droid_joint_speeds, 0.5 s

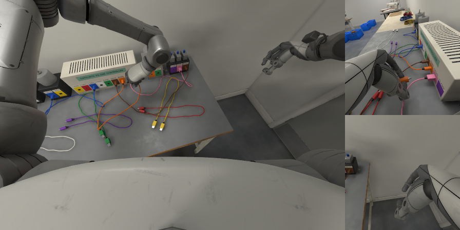R joints 106 107 -115 116 -95 35 -124, 531 -394 1047, 9 33 -94, 96 -26 0, 13, tips 16 30 122, 18 71 123, 7 47 80, -11 44 71. L joints 100 36 -111 92 -87 98 20, 565 189 935, 34 22 -91, 54 -84 -1, 3, tips 18 -38 122, 19 -64 123, 7 -49 68, -11 -46 60. Torso joints 711. Base. Head 0 62. Camera 120 -5 1390, 47 0 -88, 0 -100 0

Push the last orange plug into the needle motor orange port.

[0.00, 0.00, 0.00, -0.01, 0.00, 0.00, -0.01, 0.88, 0.000, 0.000, 0.000, 0.000, 0.000, 0.000, 0.000, 0.000, 0.000, 0.000, 0.000, 0.000, 0.00, 0.00, 0.00, -0.01, 0.00, 0.00, 0.00, 1.00, 0.000, 0.000, 0.000, 0.000, 0.000, 0.000, 0.000, 0.000, 0.000, 0.000, 0.000, 0.000, 0.000, 0.007, -0.012, -0.156, 0.00, 0.00]
